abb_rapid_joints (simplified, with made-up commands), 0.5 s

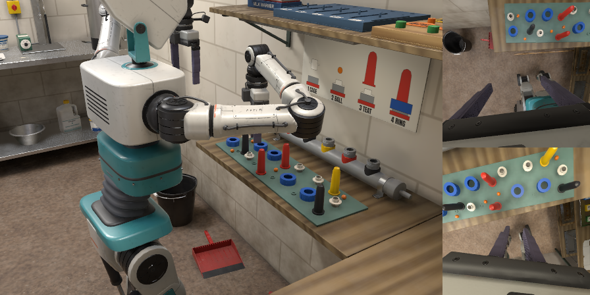R joints 90 38 -71 115 98 -107 106, 381 -140 193, 0 0 -100, -46 -89 -1, 35. L joints 145 47 -108 115 -48 97 -116, 327 195 325, 0 0 -100, 0 -100 0, 128. Torso joints 390. Base. Camera -403 -1085 718, 51 75 -42, 82 -57 -1
T_ROB_R: MoveAbsJ [89.6,37.8,-70.6,115.4,98.0,-107.2,106.0], v10, fine, tool0;
T_ROB_R: g_MoveTo 34.8;
T_ROB_L: MoveAbsJ [144.5,47.2,-108.2,114.7,-48.0,96.9,-115.8], v10, fine, tool0;
T_ROB_L: g_MoveTo 128.0;
Set_torso [390.4];
Set_base [0.0,0.0,0.0];

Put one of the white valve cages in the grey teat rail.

T_ROB_R: MoveAbsJ [89.7,37.5,-70.6,115.2,98.0,-107.3,106.2], v300, fine, tool0;
T_ROB_L: MoveAbsJ [144.6,47.6,-108.2,114.9,-48.1,97.0,-115.9], v200, fine, tool0;
Set_base [53.3,6.2,13.8];
